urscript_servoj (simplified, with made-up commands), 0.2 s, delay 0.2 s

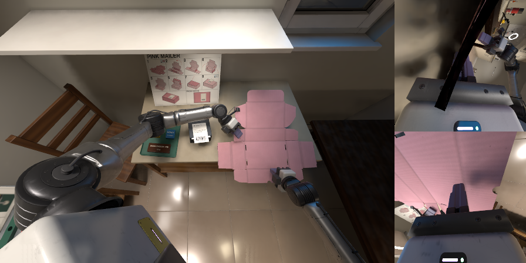R joints 55 44 -85 95 51 -36 -72, 560 -161 807, 45 43 -78, -57 -54 -62, 0. L joints 42 28 -53 74 101 -55 9, 582 88 841, 10 -84 -54, -15 -54 83, 3. Torso joints 358. Base. Head 43 63. Camera 206 42 1487, 33 31 -89, 68 -73 0
right: servoj([0.9621, 0.7595, -1.4921, 1.6590, 0.8895, -0.6218, -1.2547])
right: rq_move(255)
left: servoj([0.7289, 0.4969, -0.9208, 1.2987, 1.7541, -0.9612, 0.1539])
left: rq_move(248)
set_torso([0.358])
set_base([0.000, 0.000, 0.0000])
set_head([0.7526, 1.1049])

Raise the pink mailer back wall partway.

right: servoj([0.9268, 0.6780, -1.4220, 1.6219, 0.7653, -0.5466, -1.1812])
left: servoj([0.7219, 0.5062, -0.9534, 1.3286, 1.6459, -0.8928, 0.1240])
left: rq_move(255)
